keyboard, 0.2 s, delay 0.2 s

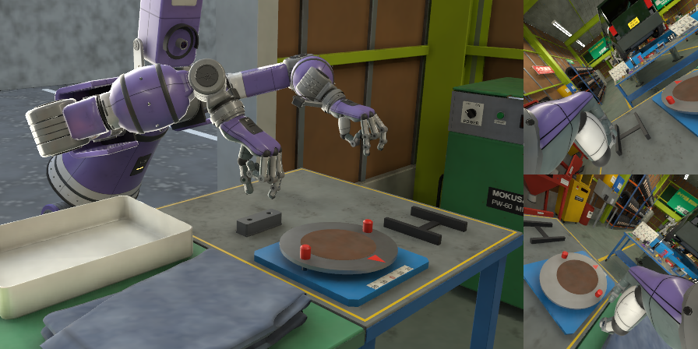R 2 347 1028, 0 100 -2, 86 -1 -50, 18, tips 15 24 124, 15 71 126, 6 43 74, -10 40 66. L 251 352 1337, 30 91 -28, -67 41 62, 0, tips 22 -44 80, 17 -49 125, 6 -44 75, -11 -71 121. Base. Camera 505, 0 30 96, 100 -1 0

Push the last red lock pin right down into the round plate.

R> a1
